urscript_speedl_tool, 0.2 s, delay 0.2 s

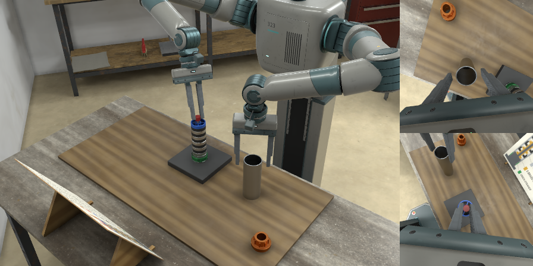R -37 791 1207, 10 92 -38, -97 0 -25, 18. L 136 856 1035, 0 100 0, -99 0 14, 85. Base. Camera 1913, -2 58 81, 100 4 0

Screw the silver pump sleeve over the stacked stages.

speedl(in_tool([-0.009, -0.005, 0.021, 0.00, 0.00, 0.00]), a=5) # right
rq_move(236) # right
speedl(in_tool([0.001, 0.004, 0.005, 0.00, 0.00, 0.00]), a=5) # left
rq_move(86) # left
set_base([0.000, 0.000, 0.00])
